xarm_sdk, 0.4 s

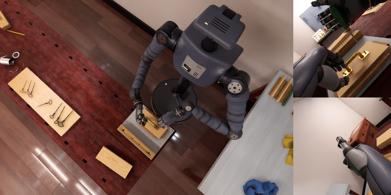R 483 7 1101, -11 98 14, 99 11 5, 0, tips 66 95 80, 22 50 72, 5 49 71, -12 44 68, -29 47 63. L 413 48 967, 35 -13 -93, -87 32 -37, 21, tips 14 -29 124, 21 -65 125, 4 -65 125, -12 -65 122, -28 -67 109. Base. Camera 601 64 2089, -21 -17 -96, -65 76 1
right.set_servo_cartesian([483.1, 6.6, 1101.0, 19.9, -81.7, -103.6])
right.set_gripper_position(0)
right.move_thumb(65.6, 95.2, 79.6)
right.move_index(22.2, 50.2, 71.5)
right.move_middle(4.9, 49.5, 71.0)
right.move_ring(-11.9, 44.2, 68.1)
right.move_little(-29.4, 47.2, 62.7)
left.set_servo_cartesian([412.9, 48.3, 967.0, -158.0, -0.2, -110.1])
left.set_gripper_position(182)
left.move_thumb(14.5, -29.2, 124.1)
left.move_index(21.0, -64.8, 125.4)
left.move_middle(4.0, -64.6, 125.4)
left.move_ring(-12.4, -65.2, 121.5)
left.move_little(-27.8, -67.5, 109.3)
base.move(0.0, 0.0, 0.0)

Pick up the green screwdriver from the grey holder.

right.set_servo_cartesian([444.5, 10.8, 1082.8, 21.7, -81.3, -97.2])
right.move_thumb(64.8, 95.5, 80.1)
right.move_index(22.2, 50.4, 68.9)
right.move_middle(4.9, 49.7, 68.1)
right.move_ring(-11.9, 44.4, 65.9)
right.move_little(-29.4, 47.2, 61.9)
left.set_servo_cartesian([412.7, 48.3, 967.0, -158.0, -0.2, -110.1])
left.move_thumb(14.7, -29.5, 124.1)
left.move_index(21.0, -64.6, 125.3)
left.move_middle(4.0, -64.3, 125.3)
left.move_ring(-12.4, -64.8, 121.5)
left.move_little(-27.8, -66.9, 109.3)
